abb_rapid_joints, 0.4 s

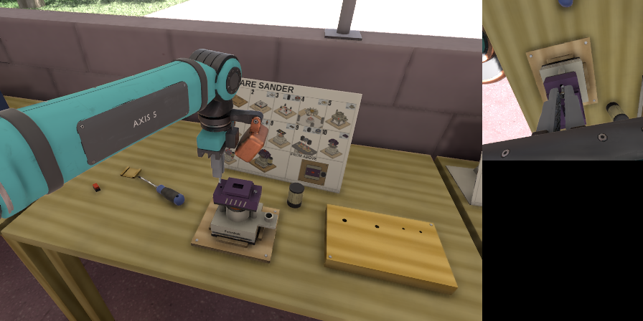R joints 7 -7 100 0 87 73, 577 -67 1027, 0 0 -100, 99 17 0, 8. Camera 138 -315 1434, 73 32 -60, 41 -91 1
MoveAbsJ [7.4,-7.4,100.4,0.1,86.8,72.7], vmax, fine, tool0;
g_MoveTo 7.8;

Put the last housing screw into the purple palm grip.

MoveAbsJ [7.8,-7.7,101.1,0.1,86.0,72.3], vmax, fine, tool0;
g_MoveTo 0.0;
